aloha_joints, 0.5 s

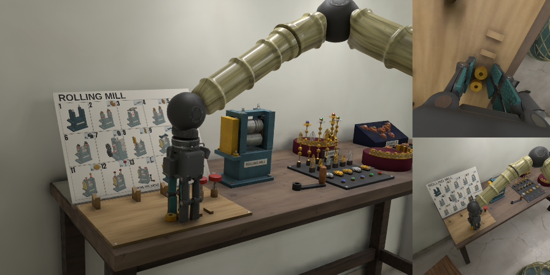R joints 117 27 49 99 112 61 -2, 768 -97 20, 0 0 -100, -86 51 0, 36. Torso joints 542. Base. Camera 369 740 400, 37 -90 -22, -92 -39 4
[2.036, 0.476, 0.854, 1.720, 1.955, 1.059, -0.040, 0.32, 0.542, 0.000, 0.000, 0.000]

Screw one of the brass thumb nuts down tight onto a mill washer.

[2.035, 0.475, 0.854, 1.721, 1.954, 1.057, -0.039, 0.00, 0.542, 0.000, 0.000, 0.000]
